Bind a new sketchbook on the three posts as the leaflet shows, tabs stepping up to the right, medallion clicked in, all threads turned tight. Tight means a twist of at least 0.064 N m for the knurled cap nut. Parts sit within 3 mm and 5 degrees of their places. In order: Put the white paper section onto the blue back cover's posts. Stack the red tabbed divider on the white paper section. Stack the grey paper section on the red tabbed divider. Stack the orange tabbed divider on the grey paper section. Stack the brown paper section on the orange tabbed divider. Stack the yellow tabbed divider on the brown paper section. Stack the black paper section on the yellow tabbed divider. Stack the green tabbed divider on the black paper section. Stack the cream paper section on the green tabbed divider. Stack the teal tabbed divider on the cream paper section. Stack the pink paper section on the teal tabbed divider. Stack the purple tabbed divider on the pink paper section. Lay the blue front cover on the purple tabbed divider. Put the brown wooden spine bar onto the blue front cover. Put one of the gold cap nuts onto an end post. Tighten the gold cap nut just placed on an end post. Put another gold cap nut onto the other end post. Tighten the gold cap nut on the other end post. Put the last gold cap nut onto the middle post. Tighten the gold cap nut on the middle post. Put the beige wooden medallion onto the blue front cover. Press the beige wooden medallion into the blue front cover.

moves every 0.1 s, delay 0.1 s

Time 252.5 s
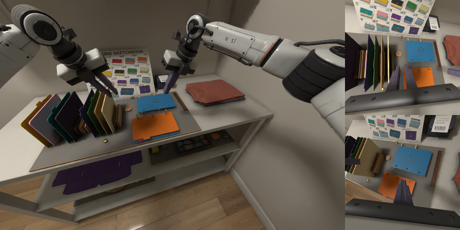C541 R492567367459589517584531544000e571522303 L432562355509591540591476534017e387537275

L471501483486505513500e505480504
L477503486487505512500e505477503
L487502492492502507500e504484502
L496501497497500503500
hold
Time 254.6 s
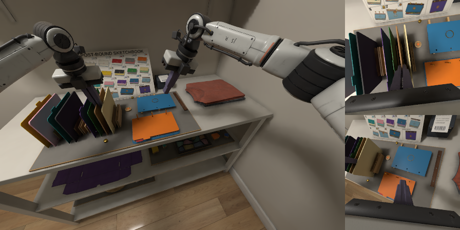C541 R492567367459589517584531544000e571522303 L418577352494598520595500530003e389536277

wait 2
L500489500501500500500
L499477501503500501500
L499463502507500502500
L499454503510500503500e496481494
L494449502514499501500e489482487
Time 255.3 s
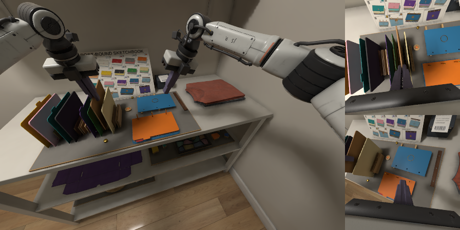C541 R491567367459589517584531544000e571522303 L418563353492595529595499530003e388530275

L490449501517499498500
L486450501519499496500
L485452502518499496500
L486457502518499495500
L489463503518498494500
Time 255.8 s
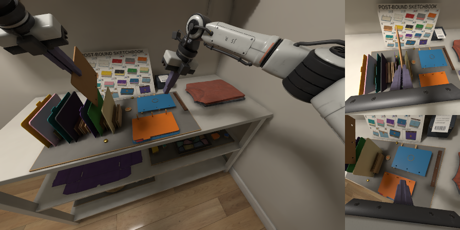C541 R491567367459589517584531544000e571522303 L411537354496581559594483529003e379526265

L493471505517498493500
L498479507517499492500
L505490510517499491500e487512481
L512499512517499491500e488513481
L519508513516499490500e490518484
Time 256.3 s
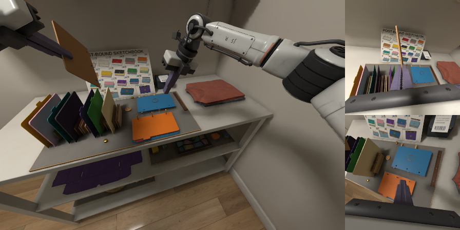C541 R492567367459589517584531544000e571522303 L412527359505558582589461523003e372532255

L523515512515499489500
L527520511515498489500
L530524510515498488500
L533527508513498487500
L534528505512498486500
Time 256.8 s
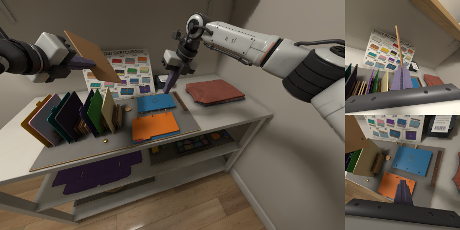C541 R492567367459589517584531544000e571522303 L427539364511531594577437512003e370544251

L535528502511497485500
L536528500510496485500
L537528498509495484500e521540517
L538529495508494484500e528544518
L538528492508492485500e536549518
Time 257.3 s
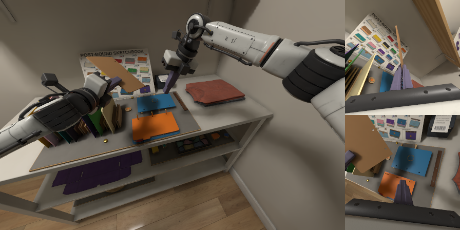C541 R492567367459589517584531544000e571522303 L447555364508511599555416504003e380565258

L538527490507490486500e544551517
L538527487506488487500e552549516
L539526484505487487500e558545513
L538524482504487487500e562539509
L537522480502487488500e564532505
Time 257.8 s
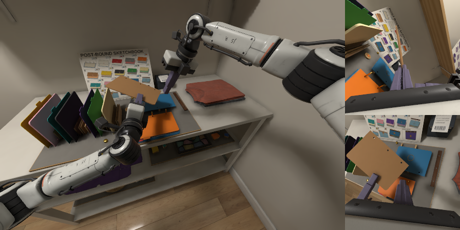C541 R492567367459590517584531544000e571522303 L468570356487501599530405505003e409590266

L535522479501486488500e564525502
L532521480500486488500e566523494
L528519481499486489500e566523483
L523518482498486489500e564518476
L518516485497487489500e556511476
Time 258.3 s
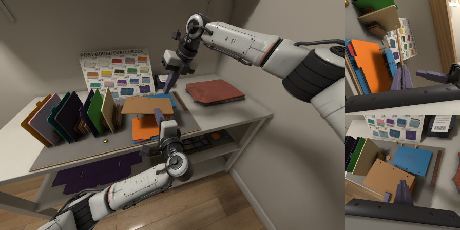C541 R492567367459589517584531544000e571522303 L485581345461507592506401510003e445603260

L513515488497489491500e545505480
L507515493498494495500
L502513498500498498500
L500509500
L500505500
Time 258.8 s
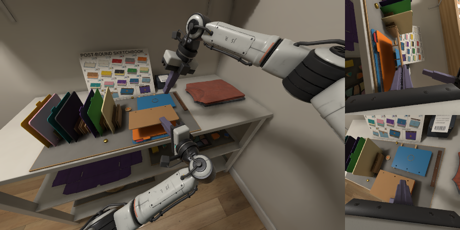C541 R492567367459589517584531544000e571522303 L488588342452514587495401513003e457605254

L500502500
L500501500
L500501500
hold
hold
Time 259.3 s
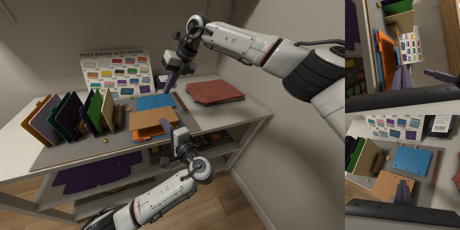C541 R492567367459589517584531544000e571522303 L488589342452514587495401513003e456605254

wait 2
L500501500
L500502500
L500503500
L500503500
hold
L500502499
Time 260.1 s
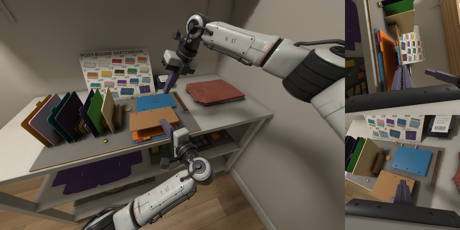C541 R492567367459589517584531544000e571522303 L488590342452514587496401513003e456605253

L501501498
hold
L500501500
L499503501
L499504501
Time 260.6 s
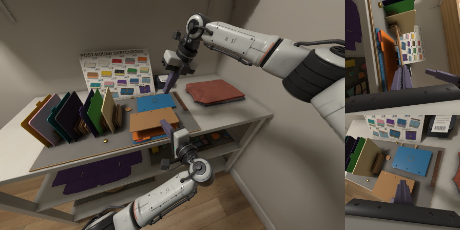C541 R492567367459589517584531544000e571522303 L488591342452514587495401513003e456606253

L500505501
hold
hold
hold
L500505500
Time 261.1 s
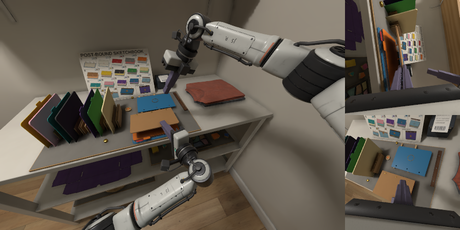C541 R492567367459589517584531544000e571522303 L488593342452514587496401513003e456606252

L500509500
L499511500
L499510500500500500513
L500506500
L500502500
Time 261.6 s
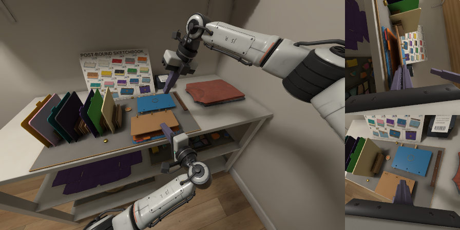C541 R492567367459589517584531544000e571522303 L488597342453514587495401513003e455607251

hold
hold
hold
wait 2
L504499494e498498504
L507499488e498498504
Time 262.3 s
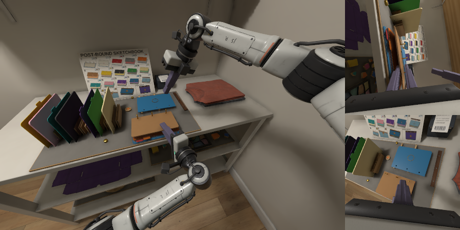C541 R492567367459589517584531544000e571522303 L488598342452514587495401513016e455606252

L507499485e499499502
L507499484e501501499
L506499485
L504497486
L500492490e502503492
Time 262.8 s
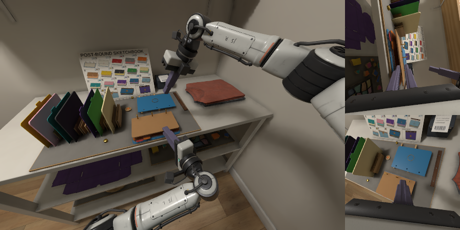C541 R492567367459589517584531544000e571522303 L492597334452514587496401513016e456607251

L495488494500501501500e497504492
L490486496501507504500e483508487
L486485498503513508500e467512481
L480485502504515510500e453509486
L476485507504516510500
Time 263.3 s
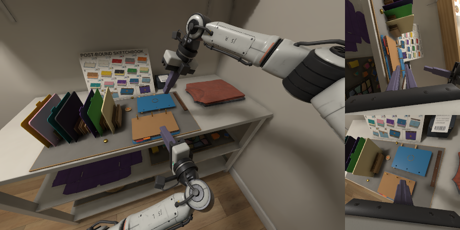C541 R491567367459589517584531544000e571522303 L487590331464508593505401511016e443611244

L473486513503516509500
L470486518502516510500
L468483523500516510500e432478508
L468480527498515510500e434469512
L469477529496515511500e439461514
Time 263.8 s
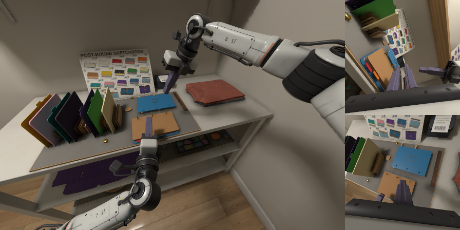C541 R492567367459589517584531544000e571522303 L471581340493502600525403504016e407602247

L471474529495514512500e444454514
L473472527494512513500
L475471524493511513500
L475472520492509514500
L474474517491508515500
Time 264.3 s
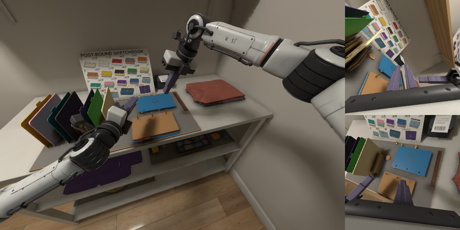C541 R492567367459589517584531544000e571522303 L456567355514514598549413505016e382576253

L472479514490507515500
L468483511489505514500
L464488508487505513500
L460491505486505513500e486462493
L456493500485504512500
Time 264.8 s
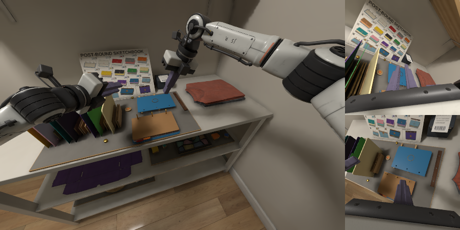C541 R492567367459589517584531544000e571522303 L438556361518538591571431514016e372552252

L452496495484504510500
L449498490484504509500
L448500486484504509500
L449502483483504509500
L450503480483503509500
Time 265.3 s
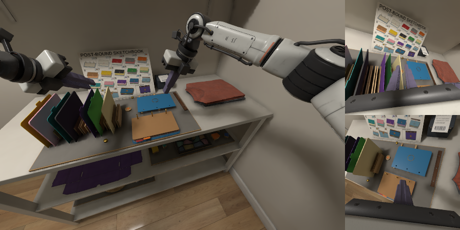C541 R491567367459589517584531544000e571521303 L411554357515565574584452526016e368542247

L450504477483503509500
L450506475483503509500
L451508473483503509500e499489501
Re500498500 L452510472483503509500e500487500
L454511471483503509500
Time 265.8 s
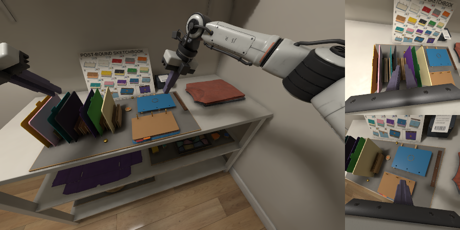C541 R491567367459589517584531544000e571521303 L384557343507587549592475531016e368537246

L458512472482503509500
L465511475482503509500
L473509480484502509500
L485505489490501506500
hold
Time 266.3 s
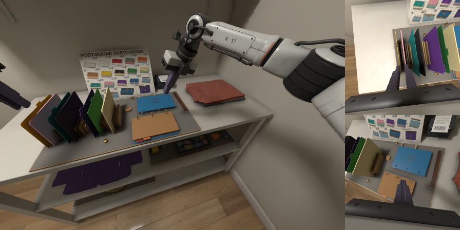C541 R492567367459589517584531544000e571521303 L365562330496598521595498530016e370534251

hold
L500500500500500501500
L500503502
L498516508
L496530514
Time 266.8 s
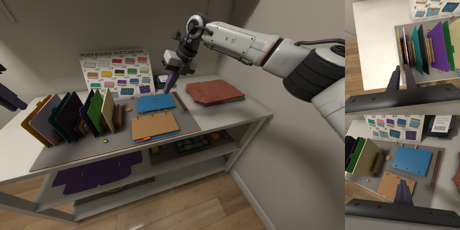C541 R492567367459589517584531544000e571521303 L364564330494598520596500530016e370535252

L496534513
L498529509
L499516504
hold
hold
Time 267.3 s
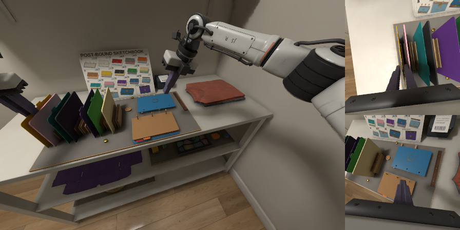C541 R492567367459589517584531544000e571521303 L363577335494598519595500530016e370539252

L501500500500500500484
L500500500
L500500500
hold
hold
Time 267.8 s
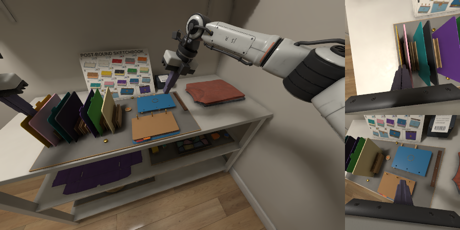C541 R492567367459589517584531544000e571521303 L363577335494598519596500530000e370539252

hold
L501489501502500500500
L500476501503500501500
L500463502506500502500e499486496
L499455503510500503500e497486493
L496449505514500504500
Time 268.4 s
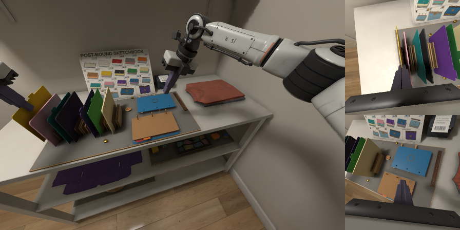C541 R492568367459589517584531544000e571521303 L363563336491595529596500529000e370534251

L493447507516500505500
L494446510518500505500
L496447512518500505500
L499451515518500505500
L505456517518500504500
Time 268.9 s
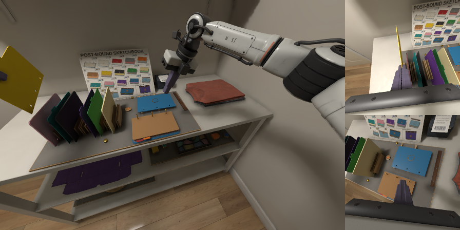C541 R492567367459589517584531544000e571521303 L360534342482580557596500530000e369530247

L514464520519500502500
L523471522519501500500e497502493
L531481524519501498500
L537488525519501497500
L542496525519501495500
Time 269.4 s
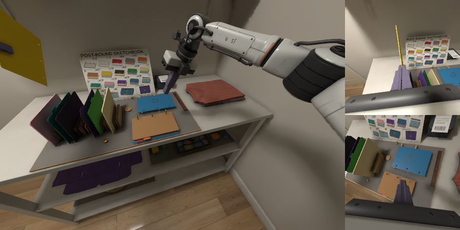C541 R491568367459589517584531544000e571521303 L374520354483555582596489527000e368533245

L546501523518502494500
L548506520518502493500
L550510517517501492500
L550514514517501491500
L550516511516501490500e504516508
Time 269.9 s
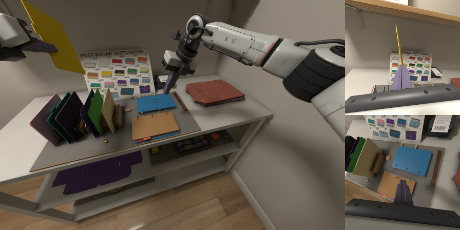C541 R492568367459589517584531544000e571521303 L400524365490527596593469519000e368541246

L549519507515500489500e506519512
L548520503515499488500
L546522500514499487500
L545522497513498487500
L544523494512497486500
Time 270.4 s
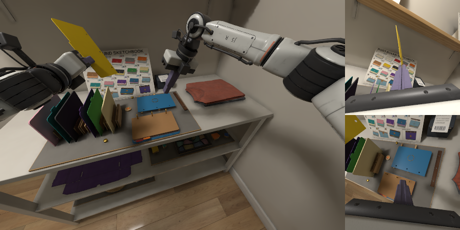C541 R492567367459589517584531544000e571521303 L427535366491502600583445509000e375555256

L543524491511496485500e533540525
L541526489509495484500e537540523
L540527488508494484500e543541521
L539529488507493484500e548540518
L539529486506493483500e551537513
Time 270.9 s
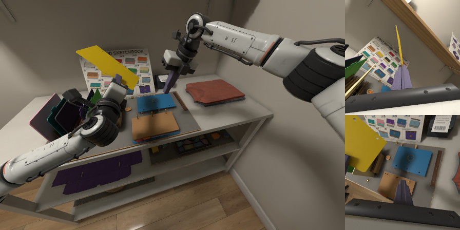C541 R492567367459590517584531544000e571521303 L449550360479490597562422505000e396578268

L539530485504493483500e553534509
L538531484502493483500e554530505
L538532483501493483500e554526502
L538532483500493483500e555523496
L536531483500493483500e559527484
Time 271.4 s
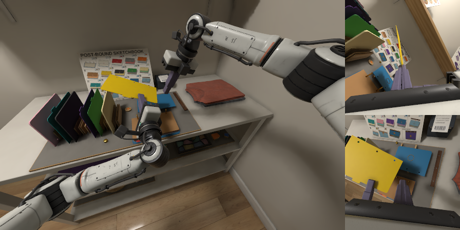C541 R492567367459590517584531544000e571521303 L471567351464496593532406508000e426594270

L534529483499493483500e561529472
L531529484498494484500e558524468
L527527486498494485500e548513474
L521524489498495487500
L516521492498496489500
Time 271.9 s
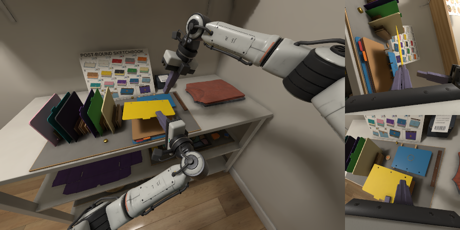C541 R491567367459589517584531544000e571521303 L486582343453510588502401513000e454604257

L509517496499498494500
L503513499
L500509500
L500506500
L500503500
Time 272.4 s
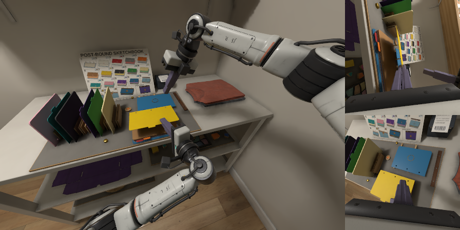C541 R491567367459589517584531544000e571521303 L489589342452514587496401513000e457605254

L500502500
hold
hold
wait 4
L500502501
L500503501
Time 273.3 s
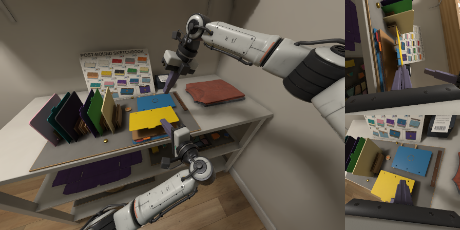C541 R492567367459589517584531544000e571521303 L489590342452514587496401513000e456605254

L500504500
L500503499
L500502499
L500501499
L500501499
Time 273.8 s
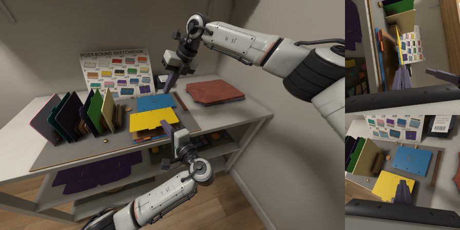C541 R492567367459589517584531544000e571521303 L489591342452514587496401514000e456605253

L500501499
L500501500
L500502501
L500504501
L500505501
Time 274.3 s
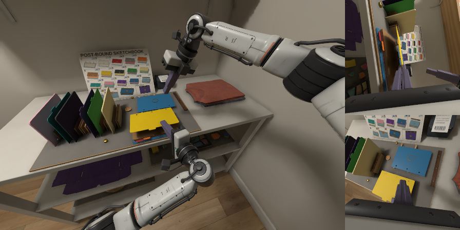C541 R492567367459589517584531544000e571521303 L489592342452514587496401514000e456606253

hold
L500502500
hold
hold
L500503500
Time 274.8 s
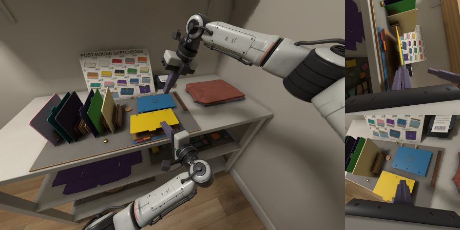C541 R492567367459589517584531544000e571521303 L489593342452514587496401513000e456606253

L500507500
L500509500
L500508500500500500516
hold
hold
